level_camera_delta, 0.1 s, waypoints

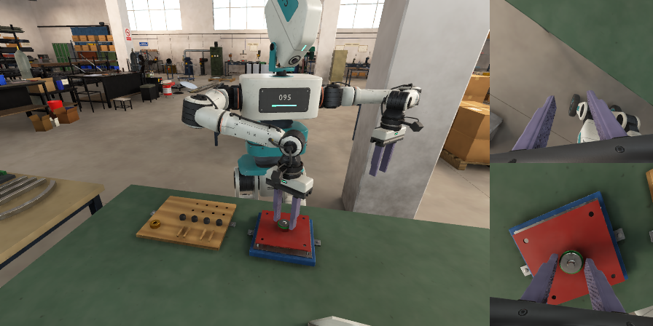R 128 478 580, 0 100 0, -74 0 67, 46. L 507 403 783, 0 100 0, -85 0 -52, 54. Base. Camera 539, 0 43 90, 100 -1 0

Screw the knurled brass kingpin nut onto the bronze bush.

R496489500501500501500 L500500499 B500500500
